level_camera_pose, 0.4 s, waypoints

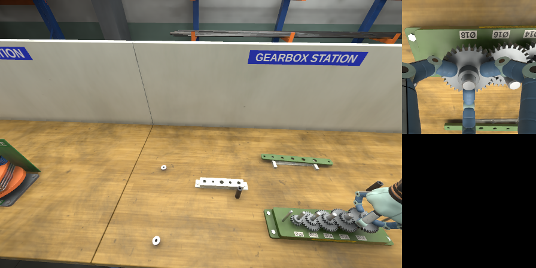R 542 558 204, -1 100 0, -83 0 56, 34, tips 0 -25 132, 21 12 132, -21 12 132. Base. Camera 646, 0 66 75, 100 0 0
R635639301499600500417500556034t500500500i500500500m500500500 B500500500

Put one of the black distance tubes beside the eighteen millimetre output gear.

R635636301499600500417500556036t500499501i501501501m499500500
